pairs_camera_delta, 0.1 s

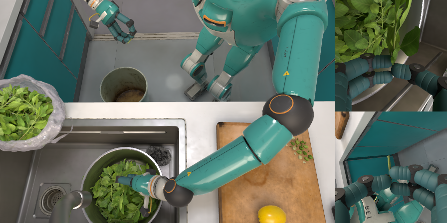R -125 -259 773, 66 65 37, -57 11 82, 0, tips 0 -8 129, 12 6 130, -12 6 130. L -132 218 695, -68 11 73, -72 -29 -63, 0, tips 0 9 129, 12 -5 130, -12 -5 130. Camera 1481, -4 -37 -93

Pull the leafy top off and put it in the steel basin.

R: position x=-23 y=-9 z=+45 rotation rx=+1.9 ry=-4.1 rz=+2.1 thumb thumb_x=+0 thumb_y=+1 thumb_z=-1 index index_x=+0 index_y=-2 index_z=-2 middle middle_x=+0 middle_y=-3 middle_z=-2 | L: position x=+0 y=+9 z=+19 rotation rx=-0.5 ry=+0.3 rz=-0.6 thumb thumb_x=+0 thumb_y=-2 thumb_z=+0 index index_x=+0 index_y=+3 index_z=-2 middle middle_x=+0 middle_y=+1 middle_z=-1
